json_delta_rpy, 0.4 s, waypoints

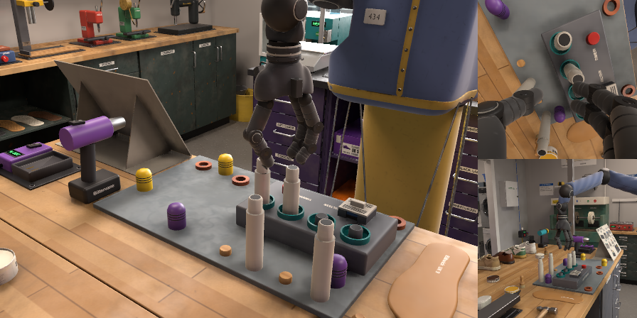R 766 43 1091, -2 2 -100, -91 41 3, 42, tips 0 -33 176, 15 31 178, -15 32 178. Base. Camera 1459 472 1428, -73 -56 -39, -61 79 0

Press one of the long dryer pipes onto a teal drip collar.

{"arm": {"position": {"x": 83.3, "y": 4.4, "z": -0.3}, "rotation": {"roll": -0.8, "pitch": -0.9, "yaw": 0.0}, "grip": 0.28, "thumb": {"thumb_x": 0.0, "thumb_y": -0.2, "thumb_z": 0.1}, "index": {"index_x": 0.0, "index_y": -0.4, "index_z": 0.1}, "middle": {"middle_x": 0.0, "middle_y": 0.3, "middle_z": -0.6}}}
